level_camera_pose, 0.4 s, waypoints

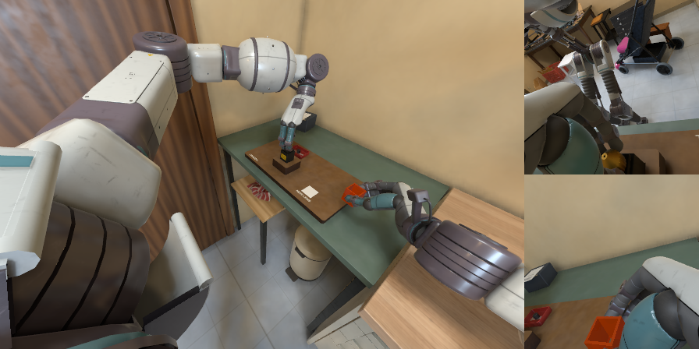R 276 375 339, -48 57 66, 81 0 59, 34, tips 22 28 153, 29 83 154, 6 82 155. L 101 350 575, 0 100 -1, 41 1 91, 21, tips 21 -35 153, 34 -76 154, 8 -77 154. Base. Camera 469, 0 66 75, 100 0 0
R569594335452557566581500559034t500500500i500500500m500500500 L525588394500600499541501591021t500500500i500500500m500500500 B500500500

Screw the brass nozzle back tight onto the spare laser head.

R569594335452557567581500558019t503529493i500482494m501488495 L525588394500600499530501595024t500502499i500497500m500497500
